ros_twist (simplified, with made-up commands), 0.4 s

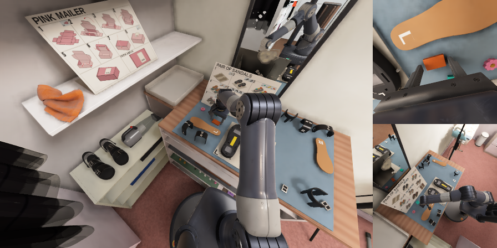R 552 329 33, 0 0 -100, 3 100 0, 65. Base. Camera 2 197 707, 48 34 -81, 58 -82 0

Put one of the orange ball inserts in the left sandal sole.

twist: {linear: {x: 0.001, y: 0.001, z: -0.014}, angular: {x: 0.00, y: 0.00, z: 0.00}}
gripper: {position: 0.065}
cmd_vel: {linear: {x: 0.000, y: 0.000}, angular: {z: 0.000}}
